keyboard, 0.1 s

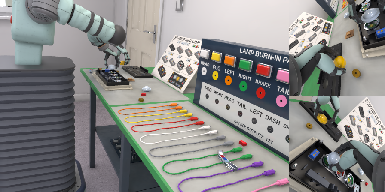R -170 306 1436, 0 100 0, 93 0 37, 39, tips 12 12 104, 18 64 105, 3 64 106. L -120 309 1597, 1 100 0, -84 0 54, 39, tips 13 -13 104, 18 -64 105, 3 -65 105. Base. Camera 381, 2 31 95, 100 -7 0

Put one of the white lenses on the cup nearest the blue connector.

R> x15 L> x15
